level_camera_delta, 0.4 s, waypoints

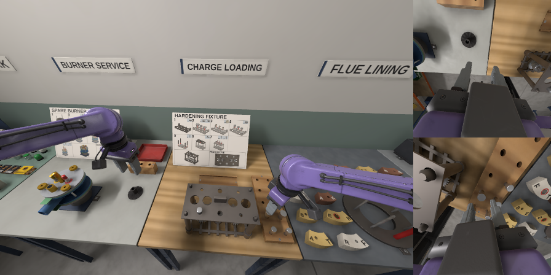R 248 515 233, 0 100 0, 83 1 56, 37. L -284 416 324, 0 100 0, 98 0 -19, 47. Base. Camera 1483, 0 63 78, 100 0 0

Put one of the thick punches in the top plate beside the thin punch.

R498555500500500499500 L499500500 B500500500
